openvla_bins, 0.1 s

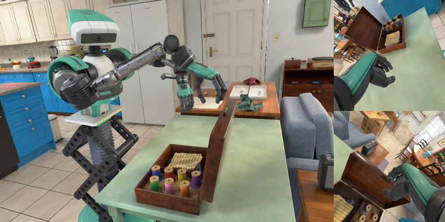R 147 -41 785, 16 94 30, 96 -8 -28, 32, tips 15 23 124, 21 70 125, 4 70 125, -13 71 122, -27 72 109. L 87 -10 1255, 8 94 32, -9 -31 95, 20, tips 15 -29 125, 21 -65 125, 4 -65 125, -13 -65 122, -27 -67 109. Base. Camera 564, -9 -94 -32

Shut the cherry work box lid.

130 127 126 129 134 129 86 128 128 128 128 128 128 128 128 128 128 128 128 128 128 128 129 126 133 127 126 127 55 128 128 128 128 128 128 128 128 128 128 128 128 128 128 128 128 128 128
